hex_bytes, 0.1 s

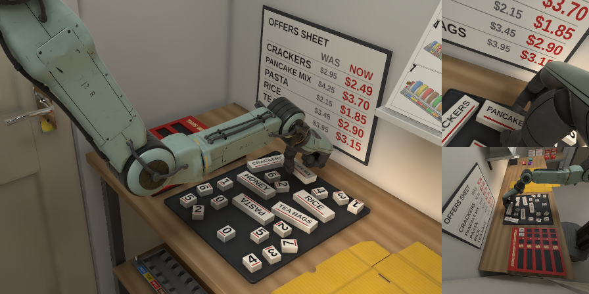R 220 722 1063, -11 96 25, 88 -3 48, 17, tips 19 30 148, 21 79 150, 8 53 84, -14 49 75. Camera 775, 1 53 85, 100 -2 0

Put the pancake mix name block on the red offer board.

89774F81E8188107EEFAB800800800800800800800800800800800800
